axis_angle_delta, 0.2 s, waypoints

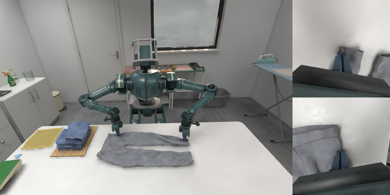R 326 -232 16, 0 1 -100, -100 1 0, 3. L 401 277 17, -1 0 -100, 99 -14 -1, 5. Base. Camera 1217 28 803, -89 -2 -46, -1 100 -4

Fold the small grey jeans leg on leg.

right position: 0.0 0.0 -0.1; rotation: -0.81 0.59 0.01 0.2; gripper: 0.4
left position: 0.0 0.1 -0.2; rotation: 0.40 0.84 -0.37 0.2; gripper: 0.5
base: 0.0 0.0 0.0
